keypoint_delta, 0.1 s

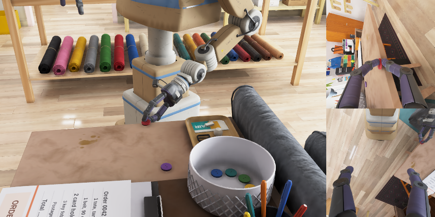R -292 220 1050, 0 100 0, 59 0 -81, 126, tips 0 -74 146, 0 74 147. L -54 529 864, -66 42 -63, 14 88 45, 1, tips 0 9 146, 0 -9 147. Camera 538, 0 49 87, 100 0 0

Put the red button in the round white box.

R500500500500500500500500500 L501490499499496497500504501t500491496i500513494
